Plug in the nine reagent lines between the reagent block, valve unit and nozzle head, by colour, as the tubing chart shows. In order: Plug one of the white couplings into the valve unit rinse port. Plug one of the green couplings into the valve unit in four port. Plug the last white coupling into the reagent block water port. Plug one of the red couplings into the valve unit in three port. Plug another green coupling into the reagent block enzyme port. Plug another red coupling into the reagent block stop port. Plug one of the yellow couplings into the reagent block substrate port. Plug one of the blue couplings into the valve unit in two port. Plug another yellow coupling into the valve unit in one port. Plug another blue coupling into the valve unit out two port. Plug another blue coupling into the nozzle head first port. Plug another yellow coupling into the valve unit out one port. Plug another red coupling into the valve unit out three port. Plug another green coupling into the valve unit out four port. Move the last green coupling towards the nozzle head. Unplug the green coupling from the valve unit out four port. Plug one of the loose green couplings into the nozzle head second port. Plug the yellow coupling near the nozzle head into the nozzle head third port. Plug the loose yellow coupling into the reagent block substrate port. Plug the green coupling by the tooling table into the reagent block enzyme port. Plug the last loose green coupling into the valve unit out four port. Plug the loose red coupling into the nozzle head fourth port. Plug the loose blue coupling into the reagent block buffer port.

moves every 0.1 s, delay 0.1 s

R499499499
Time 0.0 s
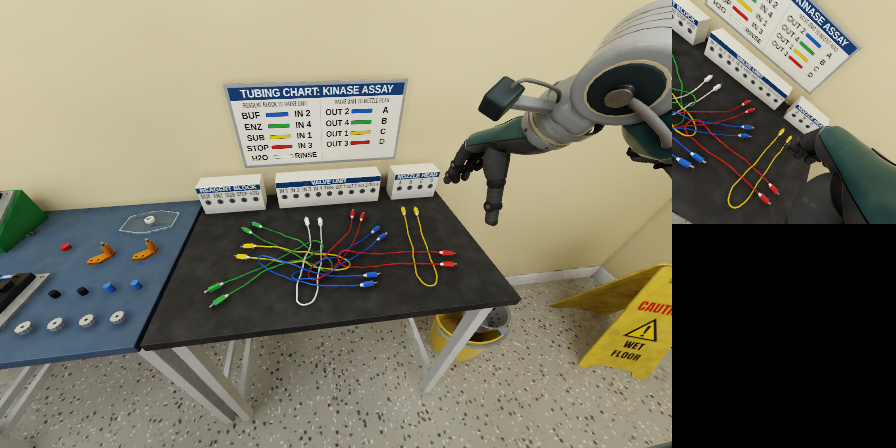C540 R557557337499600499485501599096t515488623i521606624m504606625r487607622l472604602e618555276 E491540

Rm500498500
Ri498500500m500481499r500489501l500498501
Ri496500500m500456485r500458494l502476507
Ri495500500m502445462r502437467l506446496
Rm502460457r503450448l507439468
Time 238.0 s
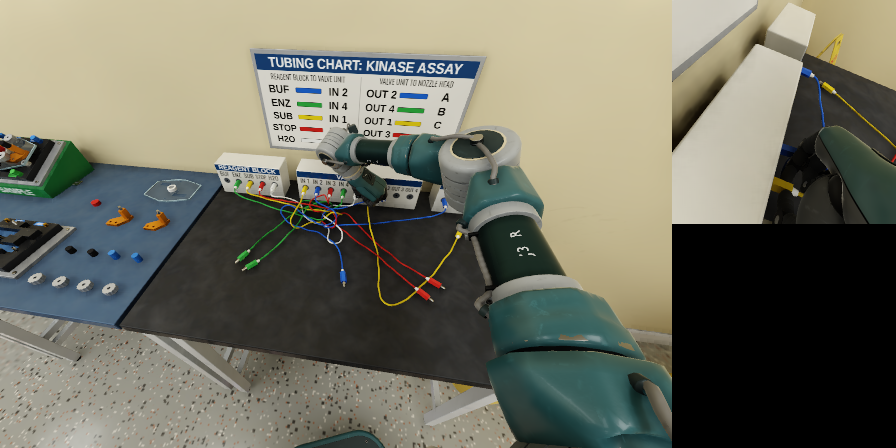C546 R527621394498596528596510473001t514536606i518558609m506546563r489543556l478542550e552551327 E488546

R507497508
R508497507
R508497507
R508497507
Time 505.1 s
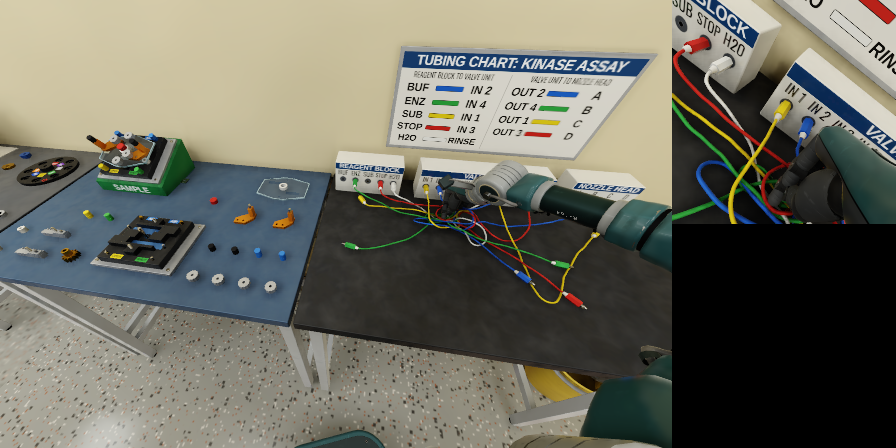C546 R581625381491600501507500600000t509555618i520533618m506545570r490540562l479539556e615555283 E488546

Rr500500497l500500498
Rt510522487m501500497l500500498
Rr500501497l500501498
Rm500500497
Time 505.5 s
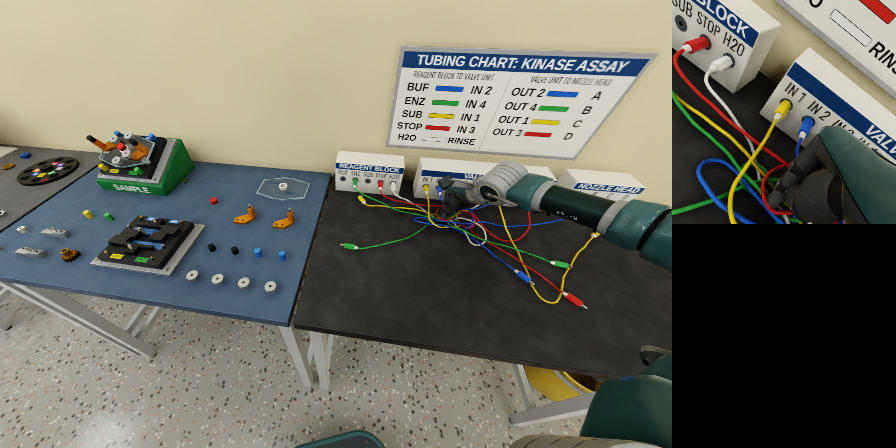C546 R581625381491600501507500600000t509555618i520533618m506546569r491540559l479539553e615555283 E488546

Rm500500497l500501499
Rm500500497r499501499l500501499
Ri504483488l500501499
Rr499501499l500501499
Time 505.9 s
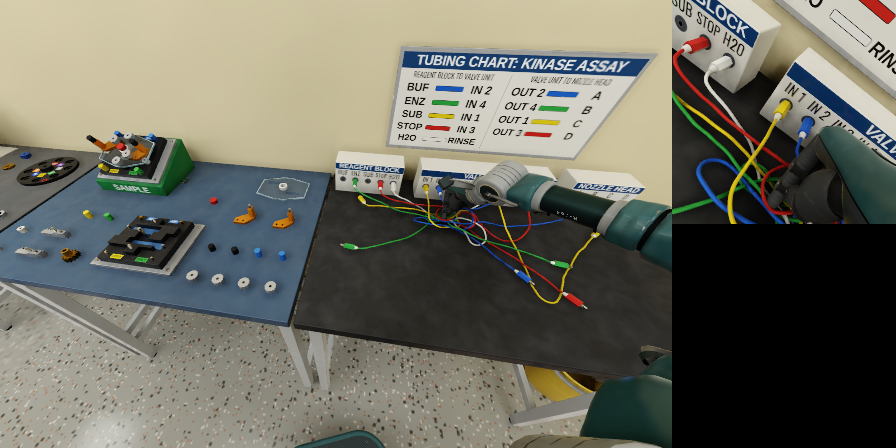C546 R581625381491600501507500600000t509555618i520533618m506547566r490541557l478541552e615555283 E488546

Rt510523487i504482486m500499498r500502499
hold
R500499499
R500497499
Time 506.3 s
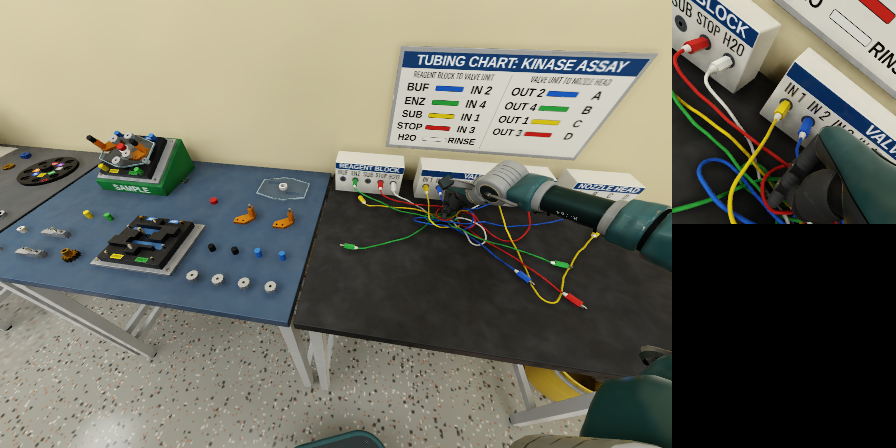C546 R581625381491600501507500600000t508556618i520533617m506547566r490543556l478542551e615555283 E488546

R500495499t511523487i504483487
R500494499
R501494499
R501494499500500500500t511523487
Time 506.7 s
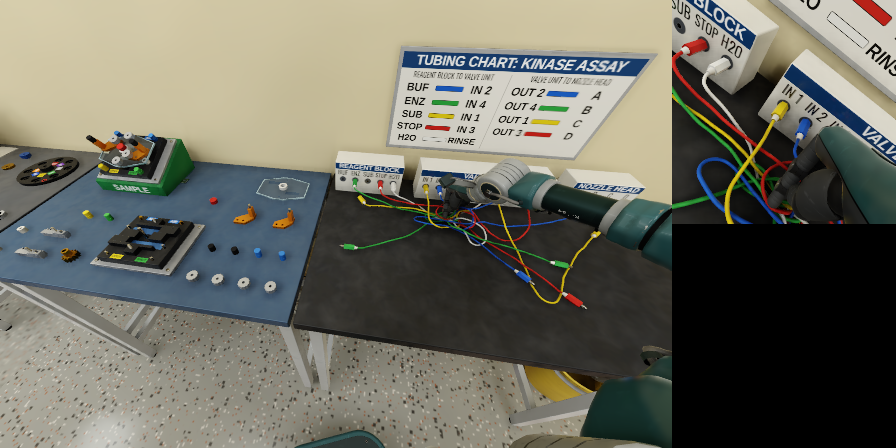C546 R581624381491600501508500600000t508556618i520533618m506547566r490543556l478542551e615555282 E488546

R500494499
R500494499
R500494499
R500494499
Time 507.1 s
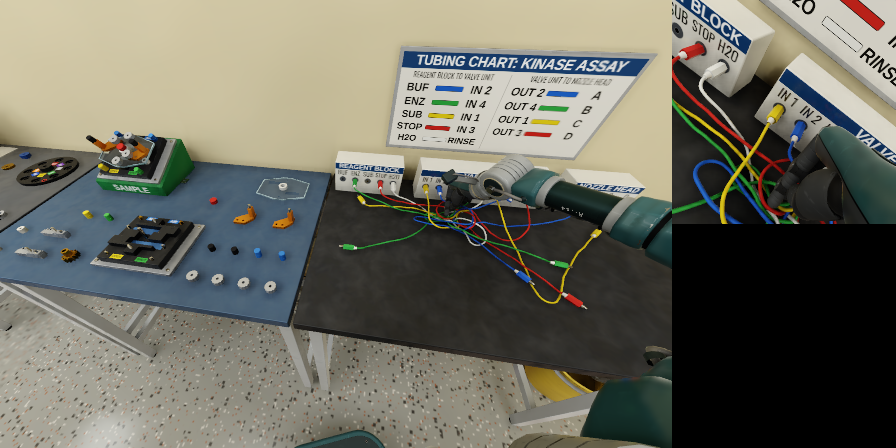C546 R582622381491600501508500600000t508556618i520533618m506547566r490543556l478542551e616554282 E488546

R500495499
R500495499
R500495499
hold
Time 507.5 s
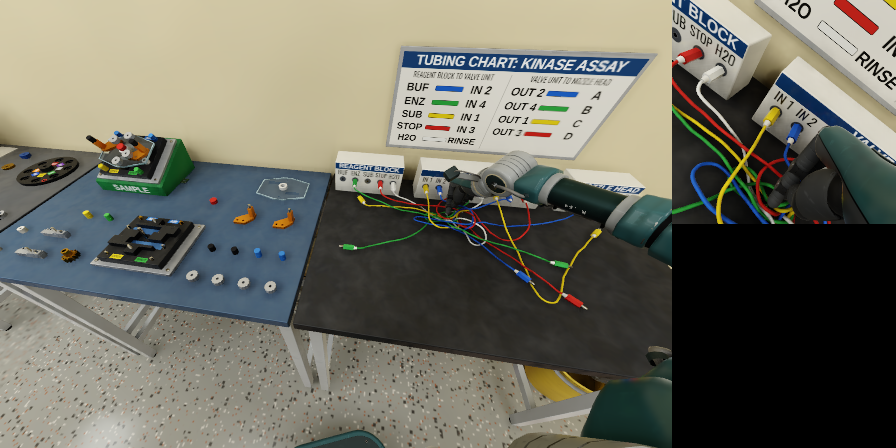C546 R582620382491600501508500600000t508556618i520533618m506547566r490543556l478542551e616554281 E488546

Rt507487506i497518508m500497501r500499503l501499503
Rt506486505i497519508m500496504r500498506l501498505
Rm500497505r500498507l501498506
Rt506491503i499512504m500499505r500499506l500499505
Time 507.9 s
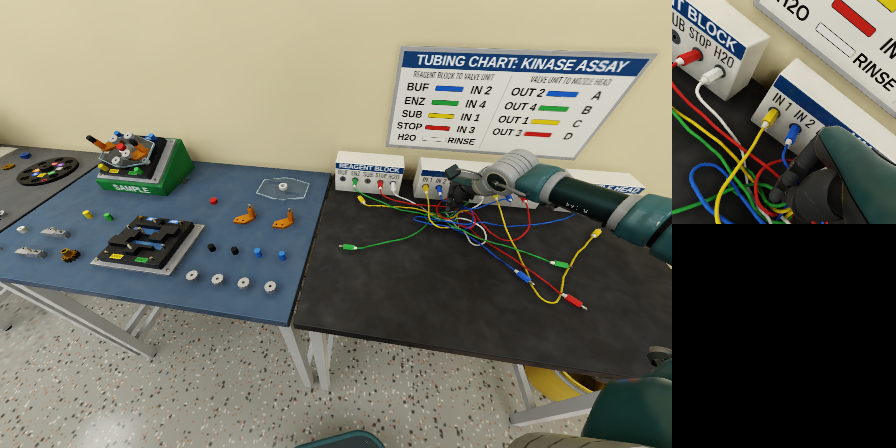C546 R582619382491600501508500600000t508550621i519541622m506544568r490541560l479540555e616554281 E488546

Rt506496501i500507503m500500501r500500501l500500501
R499498498m500500498r500500498l500501498
Ri500507503
Rt505496502i501507503r500500498
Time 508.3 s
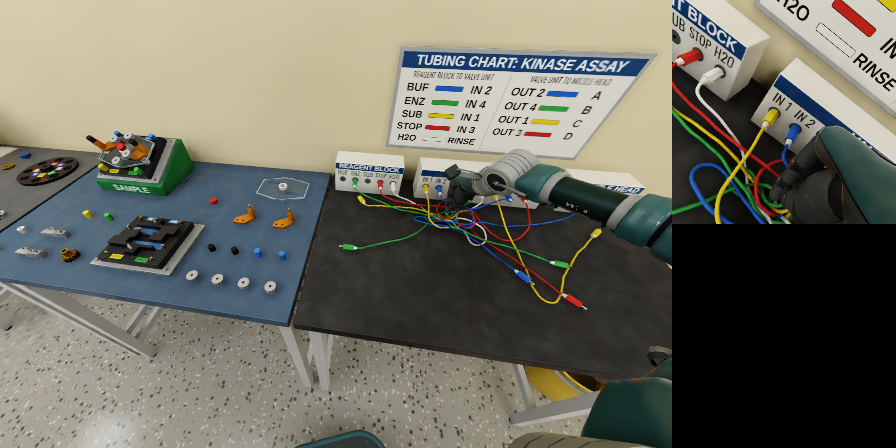C546 R582619381491600501508500600000t508550620i519541622m506544570r490541562l479540556e616554281 E488546

Rt504496502m500500499
hold
Ri501507503
R501495498t503494502i501509503m500500501r500500501
R505490497500501500500t503488503i501513505m500500503r500500502l500500502
R509490496500503500500t503484503i500517505m500500505r500498503
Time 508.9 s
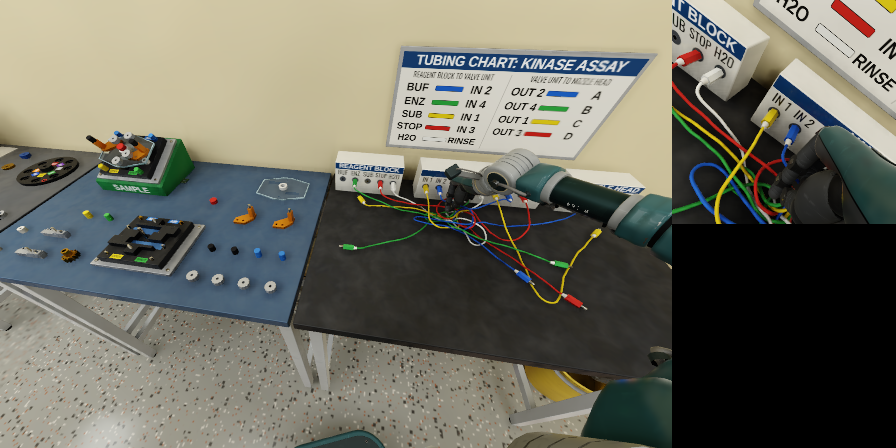C546 R583618381491600501508500600000t509548620i520545623m506544569r490541561l479540555e616554280 E488546

R512494495500504500500t502485502i499515503m500500505r500499503
R513497494500505500500t501492501m500500503l500500502
R513498495500505500500t501497500i498503499r500500502
R508498496500503500500r500500502
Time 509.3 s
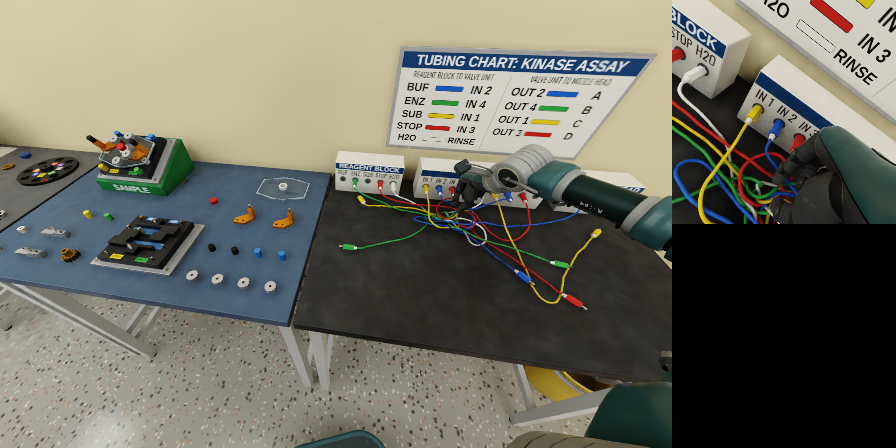C546 R588616380491600501514500599006t512532623i519562627m506544574r490540565l478540558e618554277 E488546

Rt501501501
Rt502501501i499499500l501499501
Ri498499500
Rt501499500i498497499
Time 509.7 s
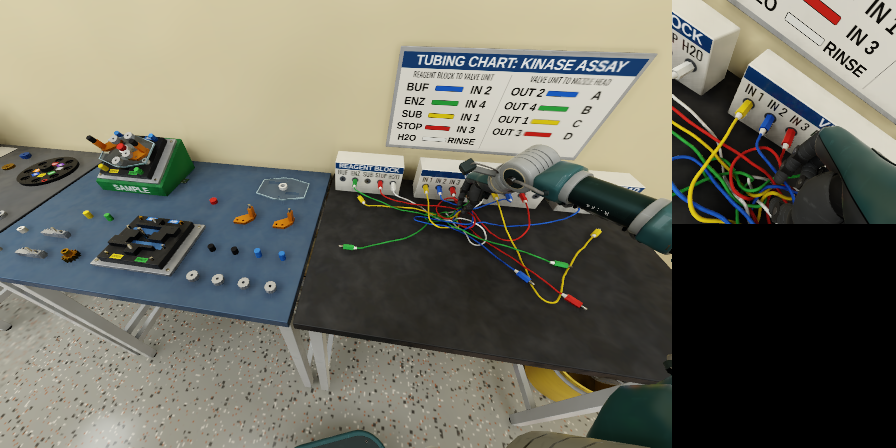C546 R590616379491600501516500599005t514532624i518561627m506544574r490540566l479539559e618554277 E488546

R493500501500499499500i499497499
R486500503500497499500t501505499i500491497m500500499r500501499l500500499
R481500505500496500500t501502501i500499500m501500500r500501500l500499500
R480500505500495500500t501502501m501500500l500500501
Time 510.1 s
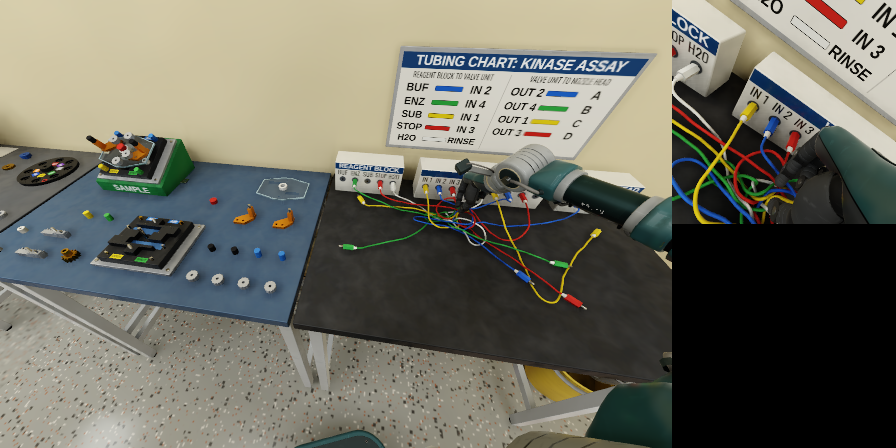C546 R586616380492600501513500599000t514534623i516555625m506544574r490540566l479539559e617554279 E488546

R484503504500496500500t501502499i500498499m500500499r499500500l500501500
R489506502500497500500t500501500i499501500m499500500l500501500
R494508500
R497509499
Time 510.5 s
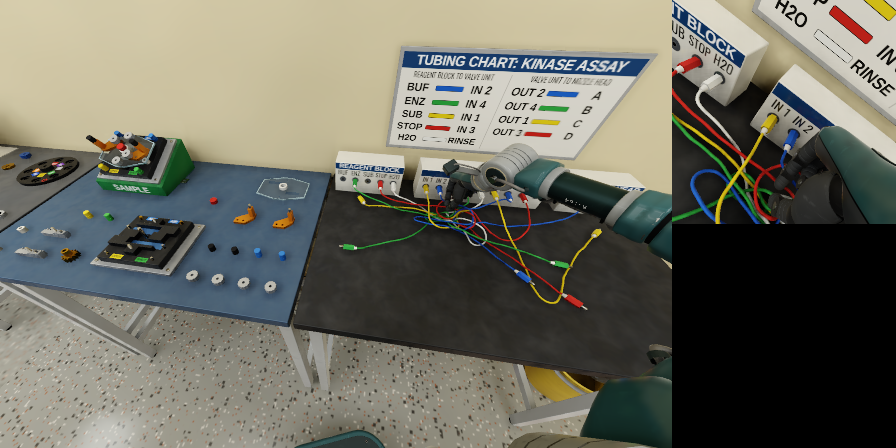C546 R581618382491600500508501600000t515536624i516556625m506544574r490540566l479540559e615554282 E488546

R499508500r501500500
R499506502i500501500
R499503502
hold
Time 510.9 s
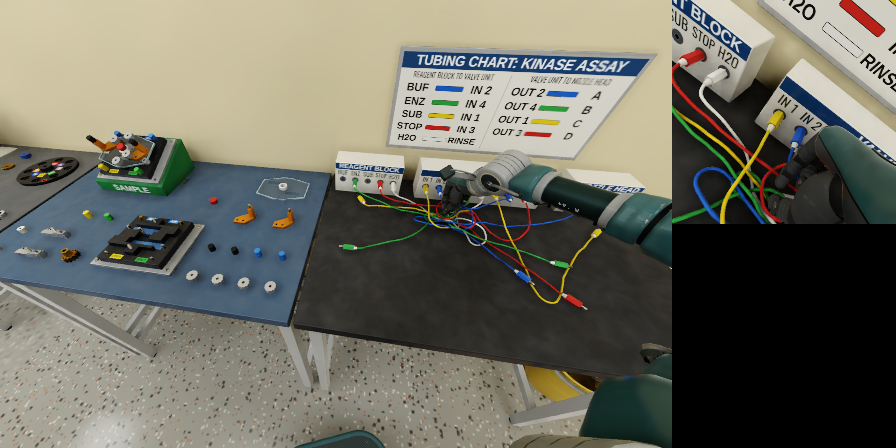C546 R580621383491600500508501600000t515535624i516557625m506544574r490540566l479540560e614555284 E488546

hold
hold
R499501499
R499503499
R499504499
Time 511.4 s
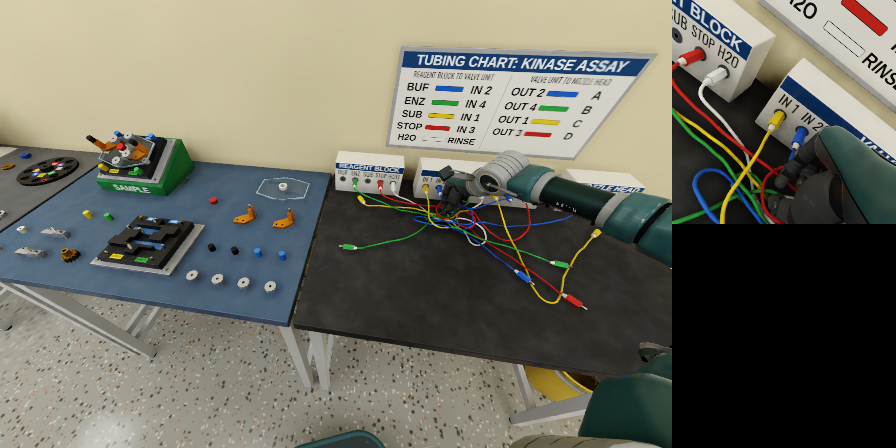C546 R580622383491600500508500600000t515535624i516557625m506544574r490540566l479540560e614555284 E488546

R499504499
R499504499
R499504499i499502501
R499504498
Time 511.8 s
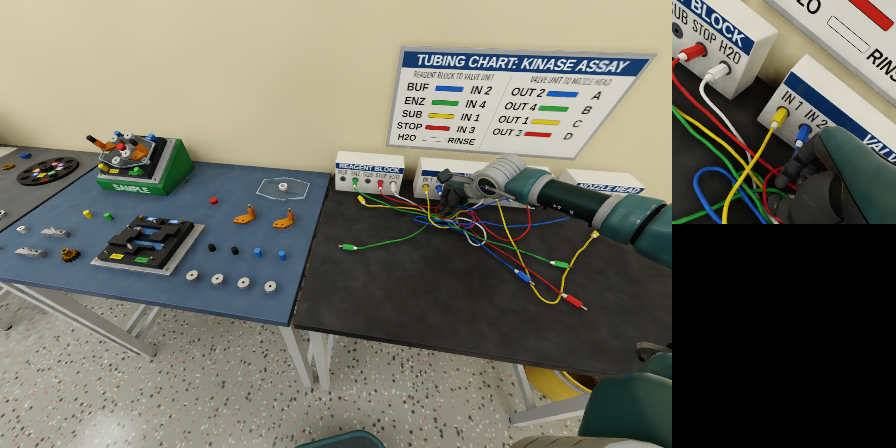C546 R580624383492600500508500600000t515535624i516557625m506544574r491540566l479540560e614555284 E488546

R499504498r499500500
R500503499
Ri500501500
Rl500499500
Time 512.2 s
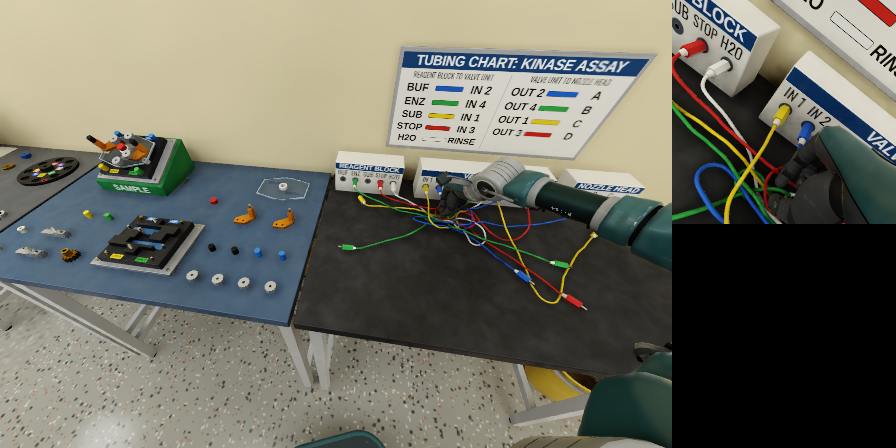C546 R580625384492600500508500600001t515536624i516559626m506544574r490540566l479540560e614555285 E488546

hold
Ri500499500
Rt500504500i501495500
Ri501494500
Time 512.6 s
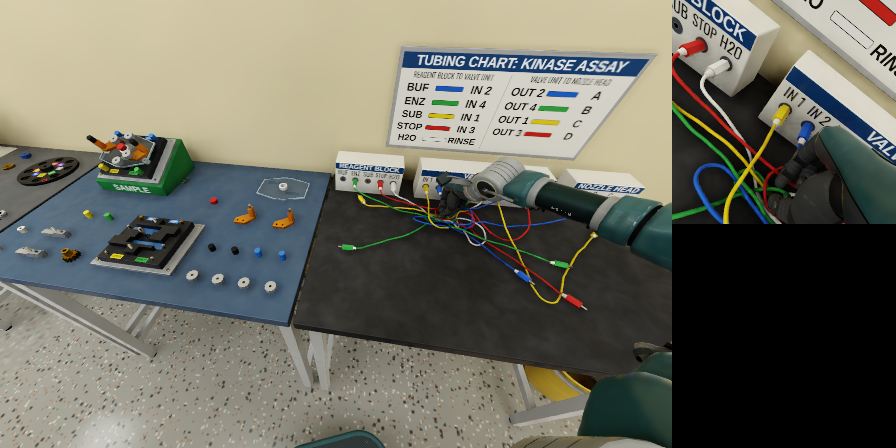C546 R580625384492600500508500600000t515536624i516557626m506544574r490540566l478539560e614555285 E488546

Rt500504500i501494499
Rt500504500i501494499
Rt500505500i501494499
Rt500505500
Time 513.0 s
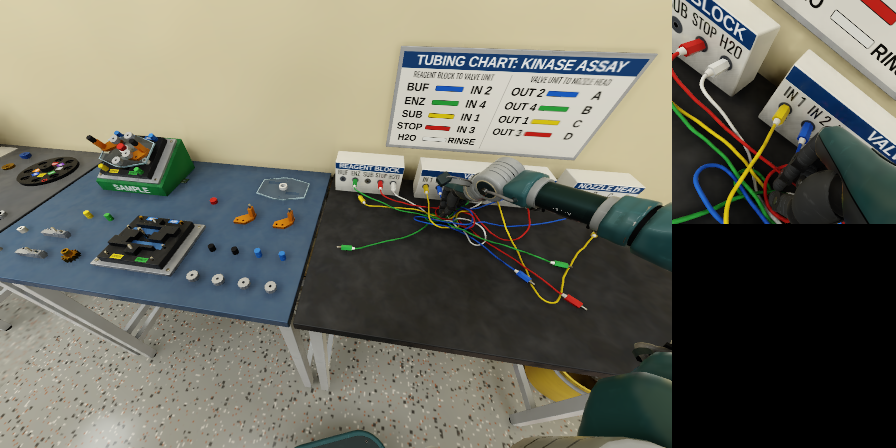C546 R580625383492600500508500600000t515539625i517553626m506544574r490540566l478539560e614555285 E488546

Rt500507499i500496499
Rt500505498i500495498
Rt500509497i501490497m500500498r500500499l501501499
Rt501513495i502485495m500500497r500500497l501500497
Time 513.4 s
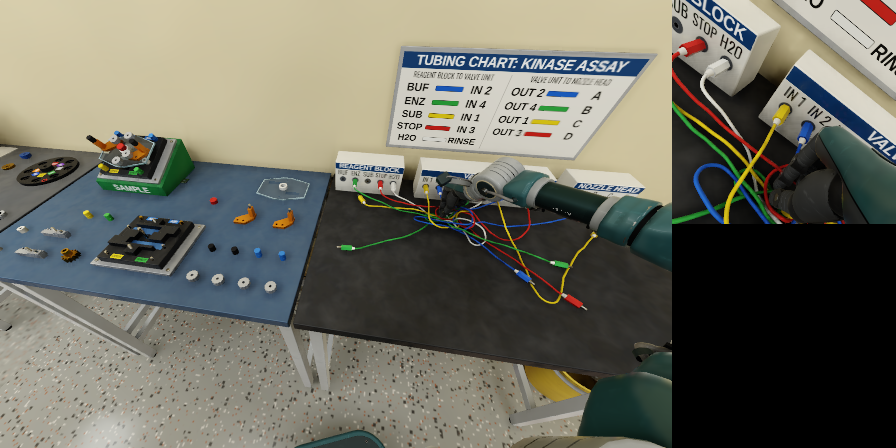C546 R580625383492600500508500600000t515540625i516554626m506544574r490540566l479539559e614555285 E488546

Rt502514495i503484495l501500497
Rt501515495m501500497r500500497l501500497
Rm501500497r500500497l501501497
Rt501516495i501488495m500500497
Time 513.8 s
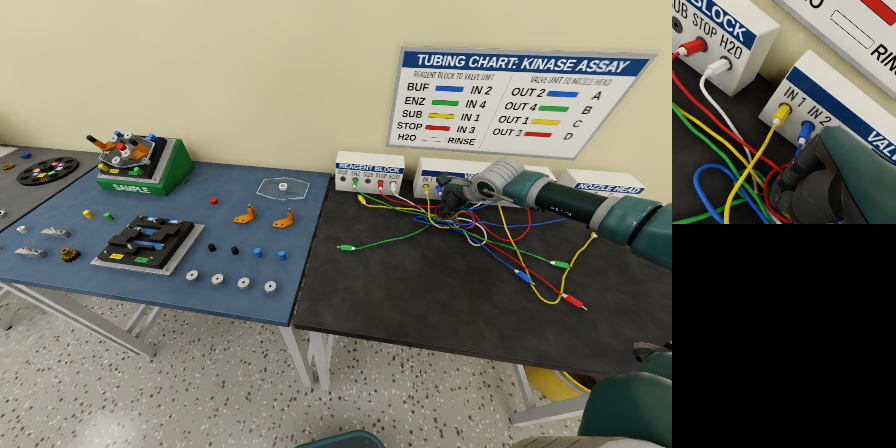C546 R580625383492600500508500600000t515540625i518548625m507544570r490540562l479539555e614555285 E488546

Rm500500497r500501497l500500498
Rm500500497l500500498
Rm500500497r500501497l500500498
Rt503517495m500500497l500501498
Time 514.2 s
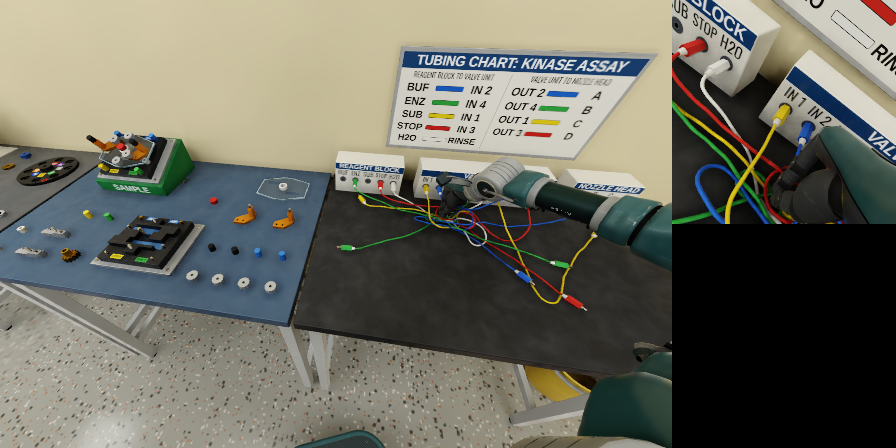C546 R580625383492600500508500600000t513540625i517548625m506544566r490541559l479540553e614555285 E488546

Rm500500497r500501498
Rm500501498l500501499
Rr500501499l500501499
Rr500501499
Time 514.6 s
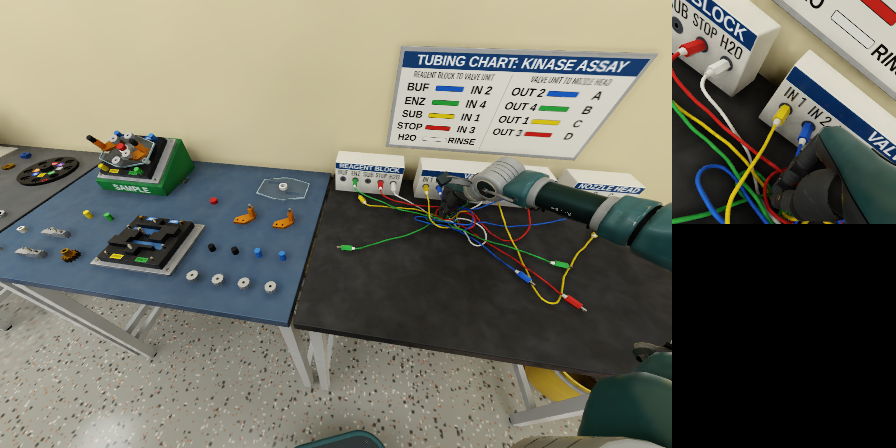C546 R580625383491600500508500600000t512540626i517547624m506545563r490542557l478541551e614555285 E488546

hold
Rr500501499
hold
hold
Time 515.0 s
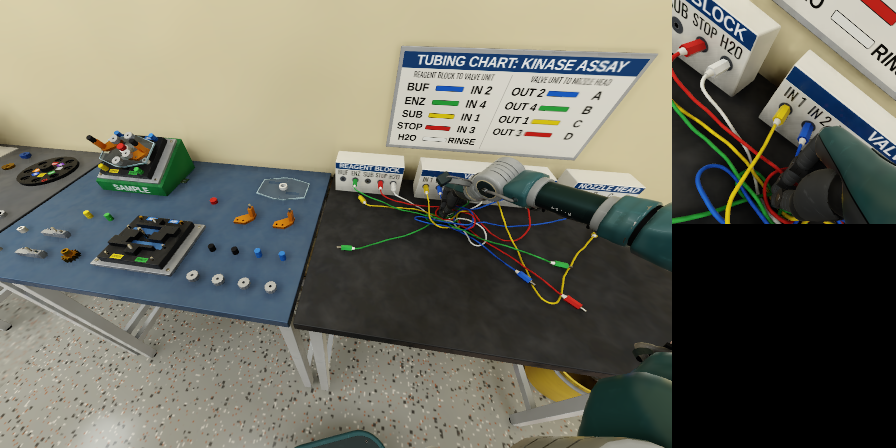C546 R580625383491600500508500600000t512540626i517547624m506545563r490543556l478542551e614555285 E488546

hold
hold
hold
hold
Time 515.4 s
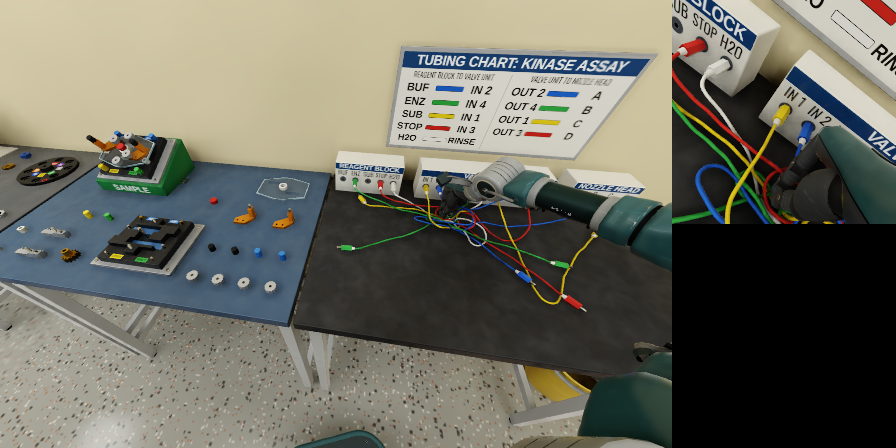C546 R580625383491600500508500600000t512540626i517547624m506545563r490543556l478542551e614555285 E488546

hold
hold
hold
hold
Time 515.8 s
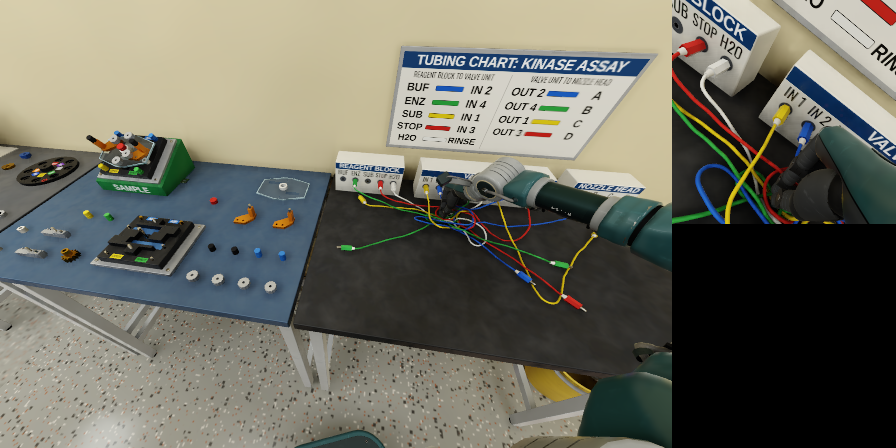C546 R580625383491600500508500600000t512540626i517547624m506545563r490543556l478542551e614555285 E488546

hold
hold
hold
R499499498
R500496498
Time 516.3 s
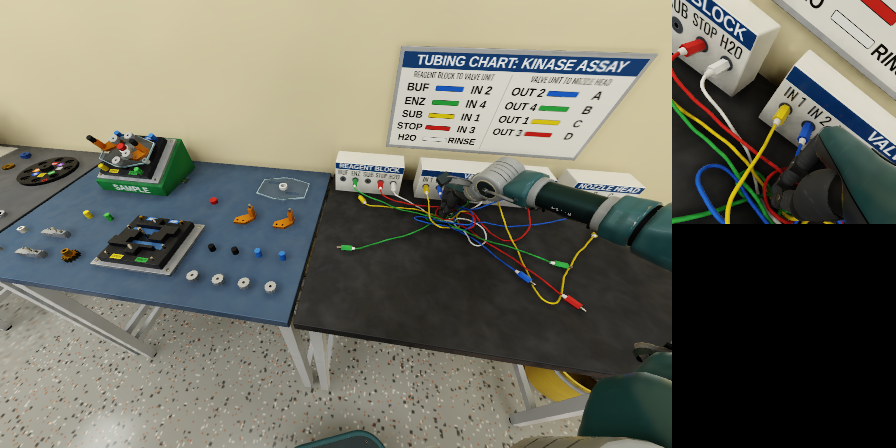C546 R580625383492600500508500600000t512540626i517547624m506545563r490543556l478542551e614555285 E488546

R500494498
R500493499
R500493499
R501493499
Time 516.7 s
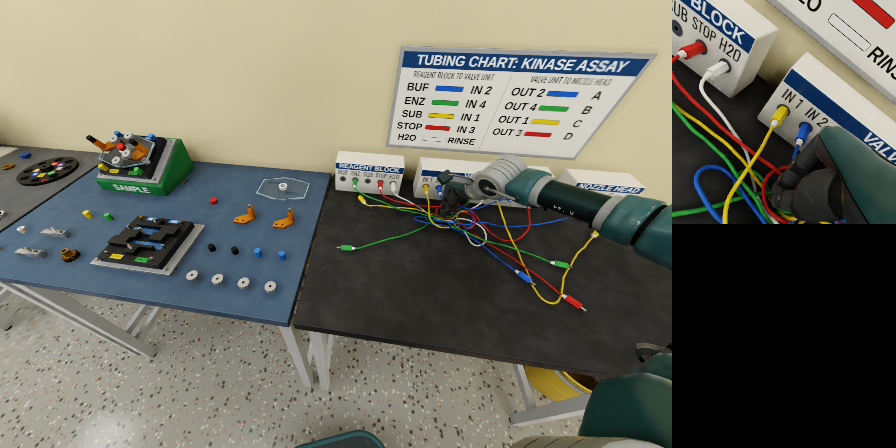C546 R581623383491600500508500600000t512540626i517547624m506545563r490543556l478542551e614555284 E488546

R500493498
R500493499
R500493499
hold
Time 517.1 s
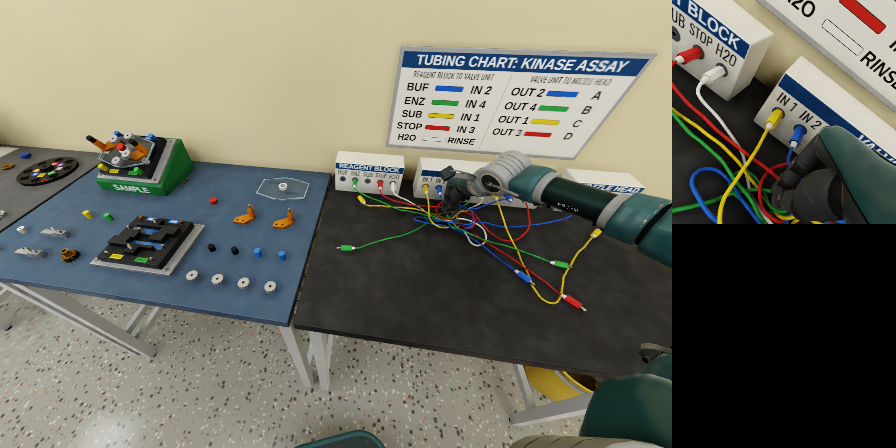C546 R581621383491600500508500600000t512540626i517547624m506545563r490543556l478542551e615555283 E488546

hold
Rt503504499i499503501m500499502r500499502l501499502
Rm500499506r500498505l501498505
Rt503503499i500503501m500499507r500498507l501498506
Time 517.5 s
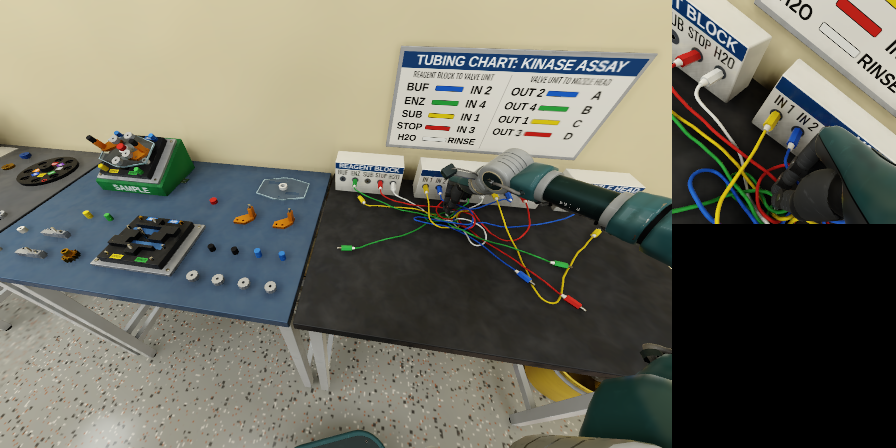C546 R581620383491600500508500600000t512540626i517550625m506544564r490542557l478541552e615555283 E488546

Rt503504499i501500500m500500507r500499506l500499505
R499499498501501500500t502503499m500500504
R499499498501504501500t502499499i500503500m500500503r500500502l500500502
R499499498500506501500t502496499i499508501m500500502r500500502
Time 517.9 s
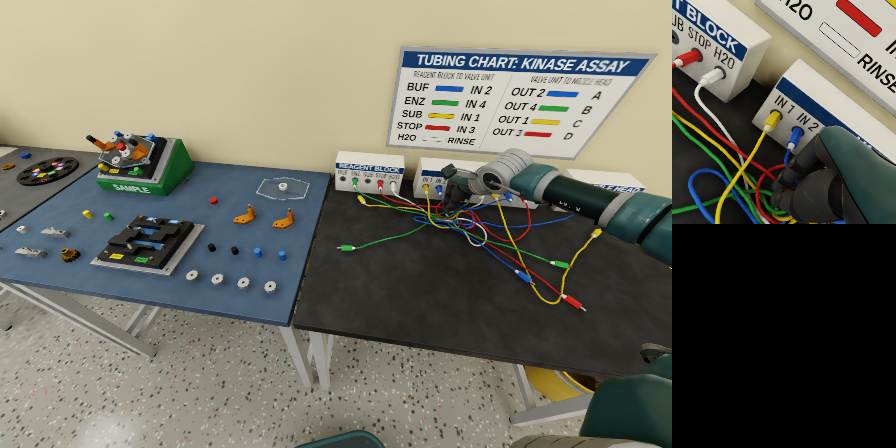C546 R581620383491600501509500600000t513540625i518550625m506544572r490541564l478539558e615555283 E488546

R499499498500506501500t502495499i499512501l500500502e499497501
R498499498500506501500i498511501m500500501
R499499498501506502500t500498500i499503499
R499500498501506502500
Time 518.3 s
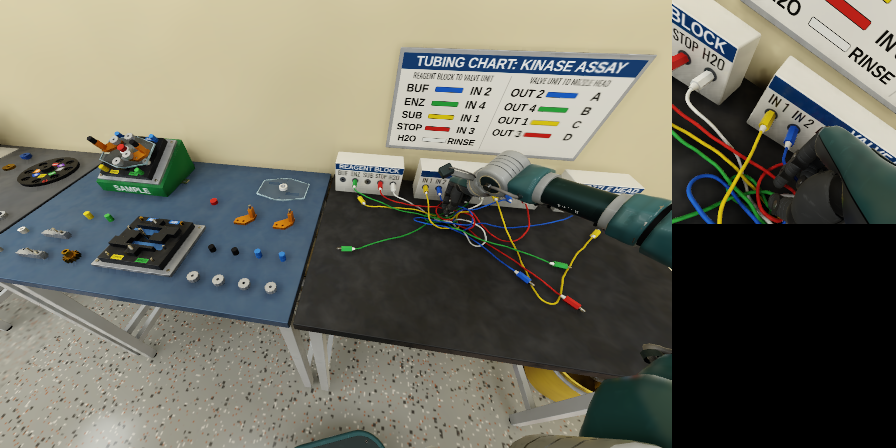C546 R581621383489599502518500598002t515535624i516560626m506544574r490541566l478539560e615555283 E488546

R499499498500506502500
R499500499500505501500
R499502501
R499504502500501500500
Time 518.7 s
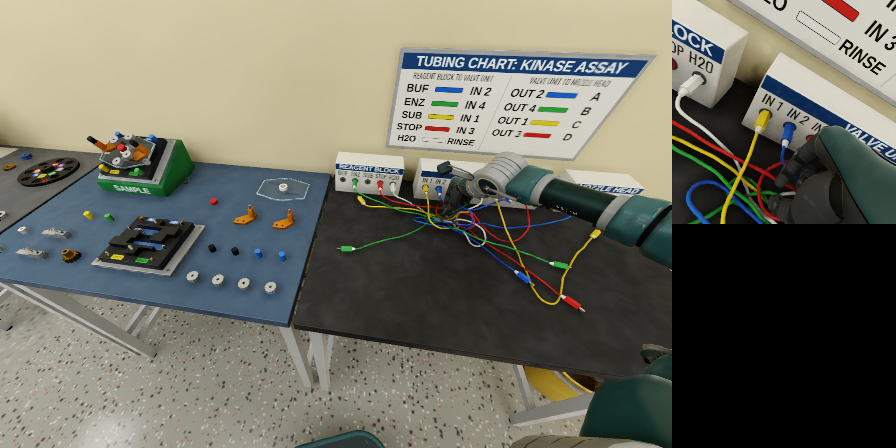C546 R581621383487599503526500597002t515535624i516559626m506544574r490541566l478539560e615555283 E488546

R499504502500501500500
R499505501
R499506500
R499505499t500501500
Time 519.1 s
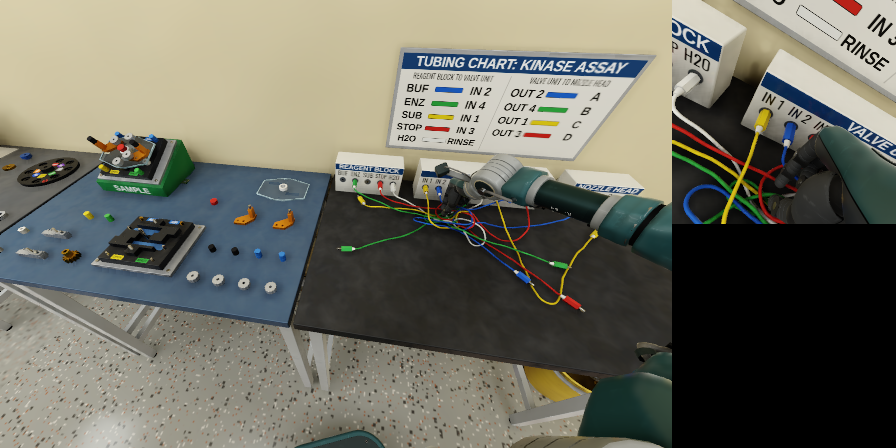C546 R581623384487599504527500596001t515535624i516558626m506544574r490541566l478539560e614555285 E488546

hold
hold
Ri499501500
hold
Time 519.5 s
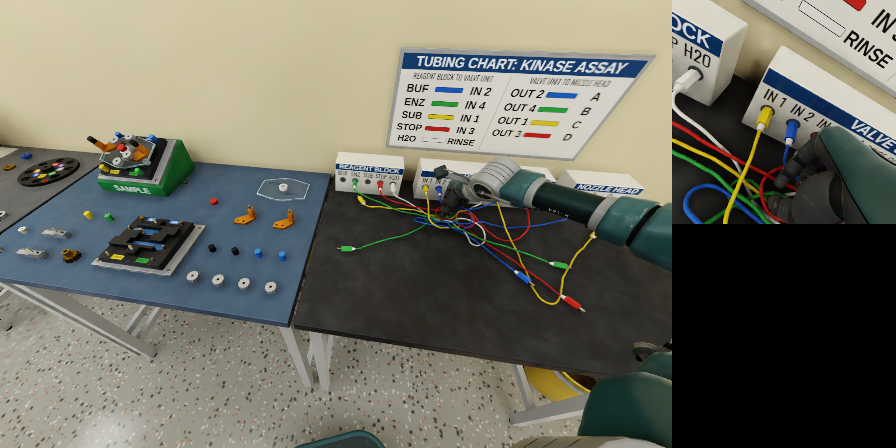C546 R581624384487599504527500596000t515535624i516558626m506544574r490541566l478539560e614556285 E488546

R499501498
R500502499
R500503499
R499503499500500501500
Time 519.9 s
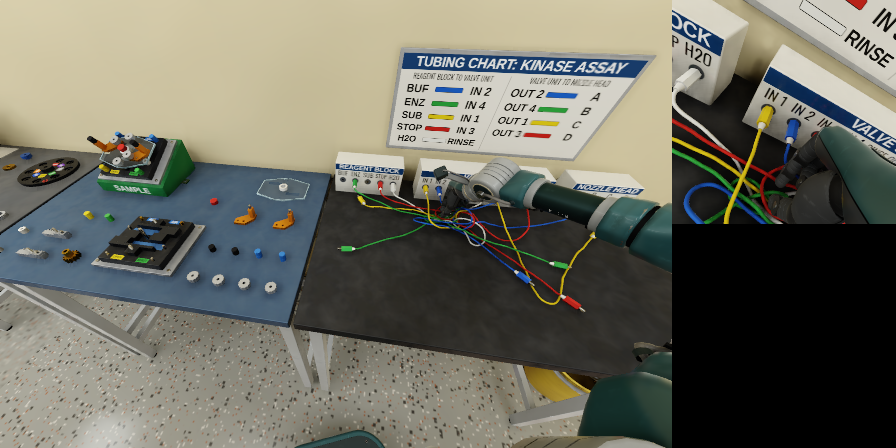C546 R581625384487599504527500596001t515535624i516558626m506544574r490541566l478539560e614556285 E488546

R499503499m499500500
R500503499
R499504499500499500500
R499504500
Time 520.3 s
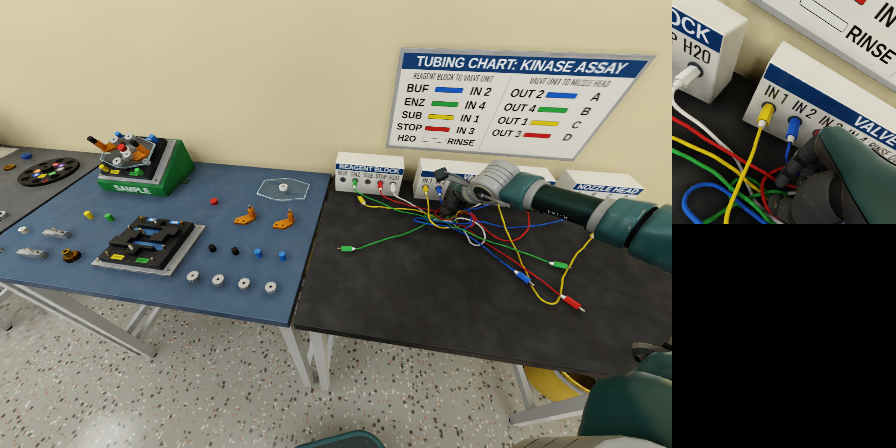C546 R581626384486599504527500596000t515536624i516558625m506544574r490541566l478539560e614556285 E488546

R499504501t501500500
R499504501
R500504500m501500501
hold
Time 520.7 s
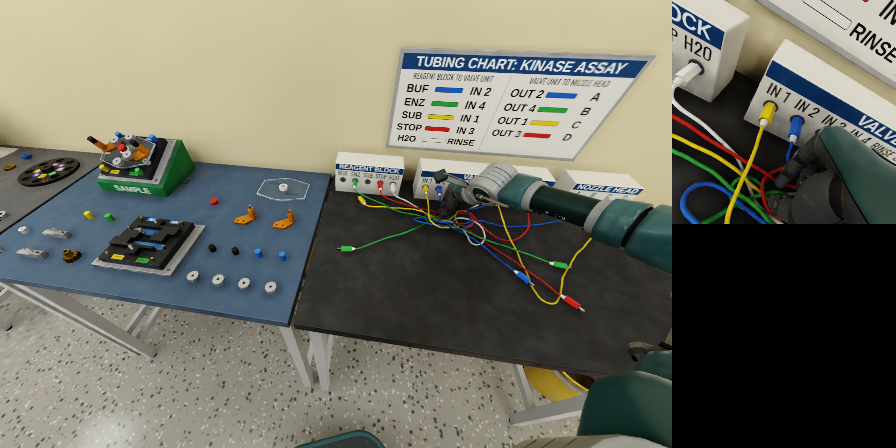C546 R581627385486599504526500597000t515536624i516558625m506544574r490541566l478539560e613556286 E488546

R499502499t500499500
Rt500499500
hold
R499498498
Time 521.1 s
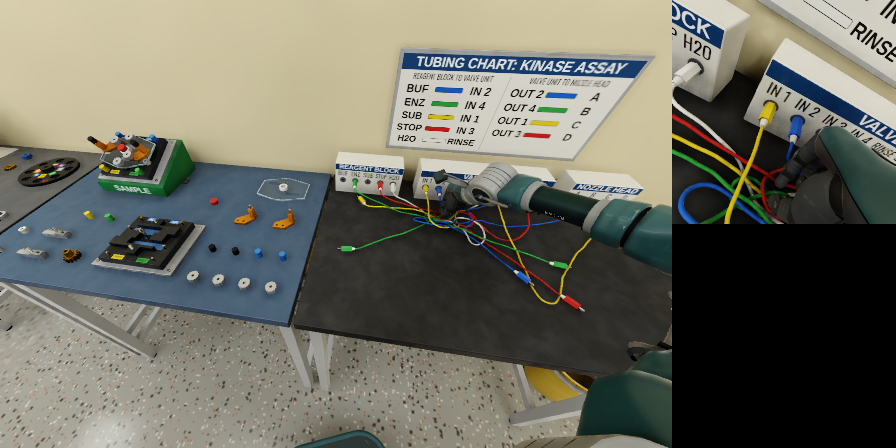C546 R581628385486599504526500597000t515535624i516558625m507543575r490541566l478539560e613556286 E488546

R499490496i499502500
R499482495m499500500
R499476495
R498471494
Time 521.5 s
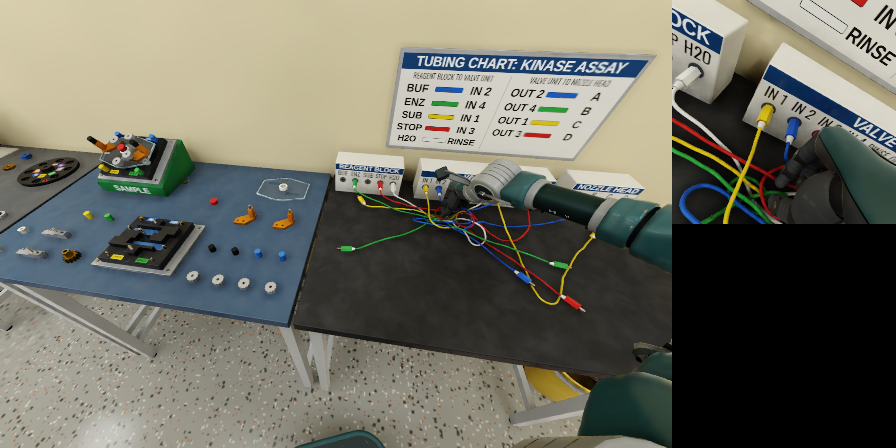C546 R581623384486599503526500597001t515535624i516558625m506544575r490541566l478539560e615555283 E488546

R499467492m500500499
R502466487500506501500i500499500
R509469480500515503500
R515474474500523504500
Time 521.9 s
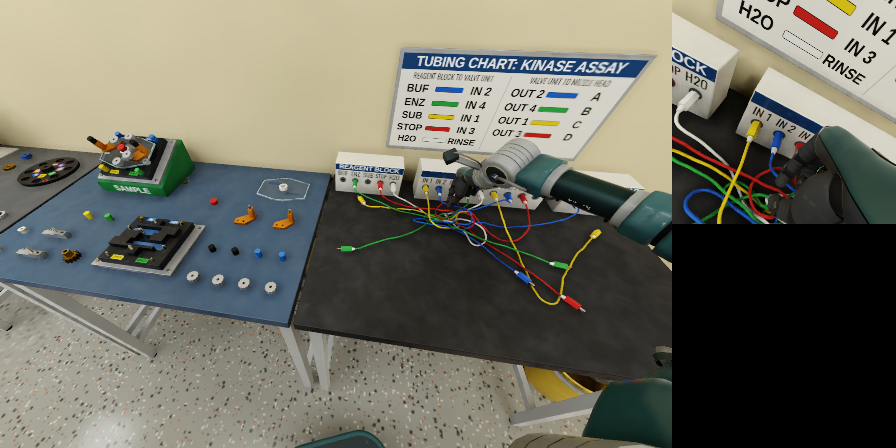C546 R582610380485599505532500595001t515535624i516558625m506544574r490541566l478539560e618554277 E488546

R518480470500529505500
R519484469500532506500
R520485469500532506500
R517487473501528505500
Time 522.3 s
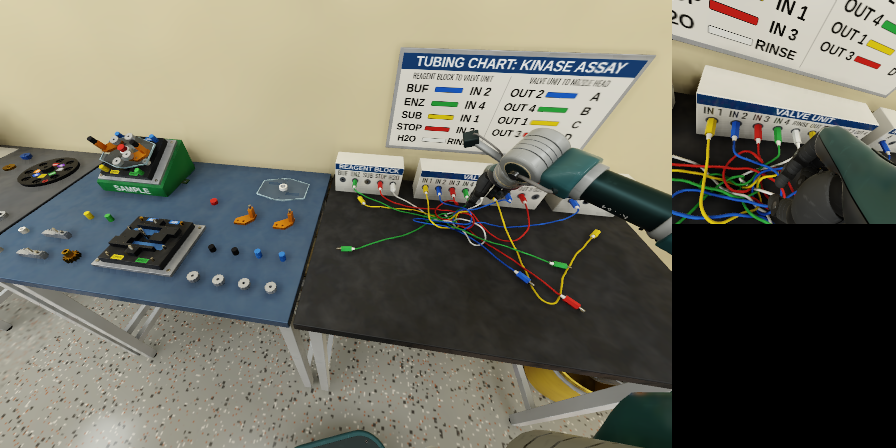C546 R590601368481597512568504573001t515535624i516558625m506544574r490541566l478539560e621555268 E488546

R513490478501522503500
R508494486500515502500
R503497494
hold
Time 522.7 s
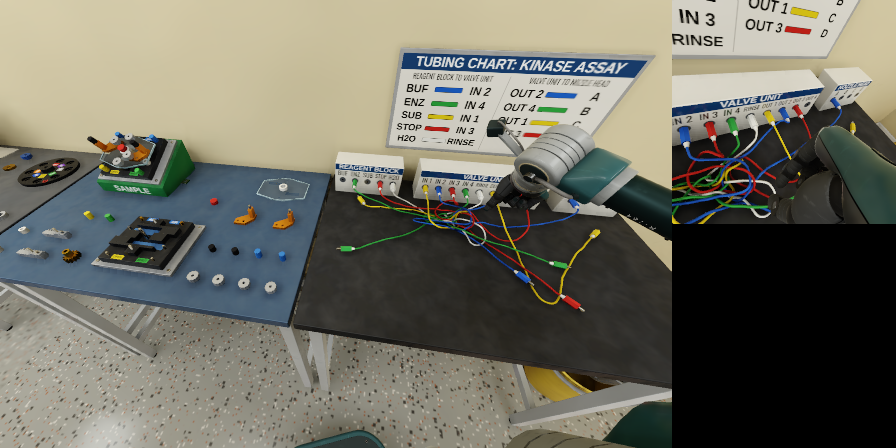C546 R595598361481596519586507551001t515535624i516558625m506544574r490541566l478539560e622555265 E488546

R499500499500500500500
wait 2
Rt500499501i500503501
Rt500489503i499514503
Rt500473502i499531502
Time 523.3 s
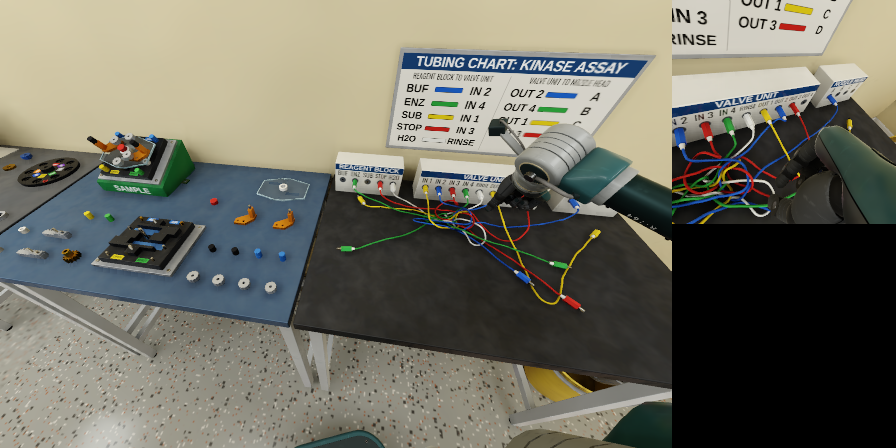C546 R595598360481596519586507551003t515534625i516560626m506544574r490541566l478539560e622555265 E488546

Rt500461499i499540498
Rt500464496i500532495
hold
hold
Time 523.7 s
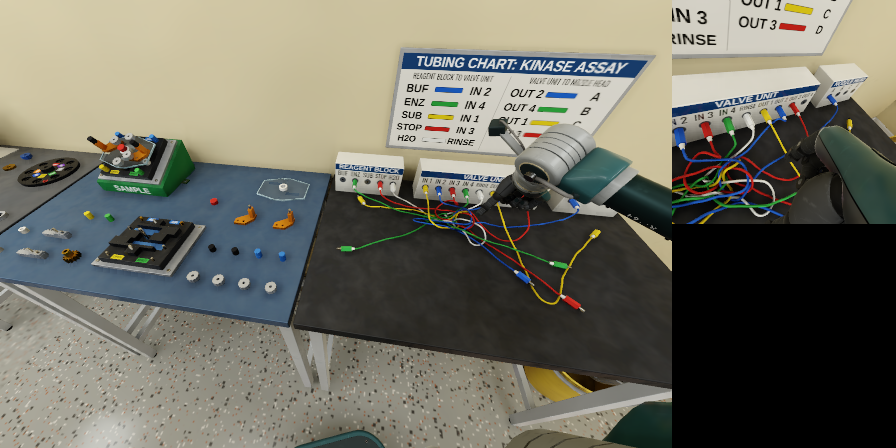C546 R595598360481596519586507551064t515493625i515601625m506544574r490541566l478539560e622555265 E488546

hold
hold
R507503500500510500500t500505501i500496500
R516509501501520500500t500511501i500490500
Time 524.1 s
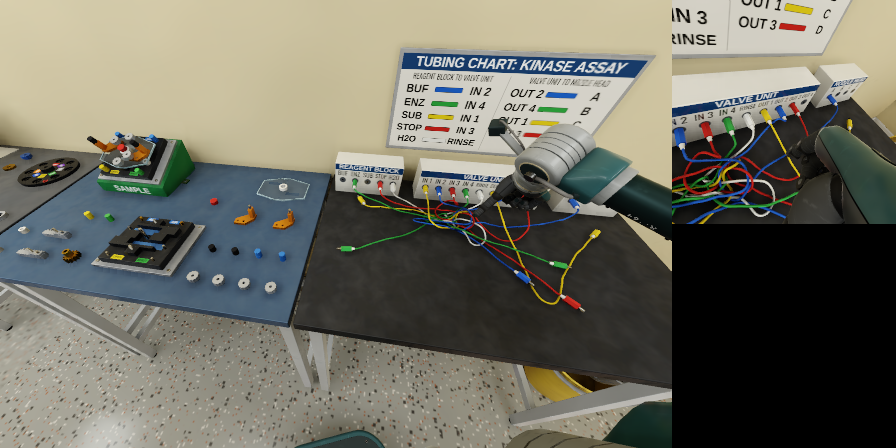C546 R596599361482596520588507546067t515489623i515599626m506544574r490541566l478539560e622555266 E488546

R523517504501529500500t500513501i500491500
R525521504501534500500t500511499i500495498
R522520504501531500500t500511493i500493490
R516516502501522500500t501513485i501489483
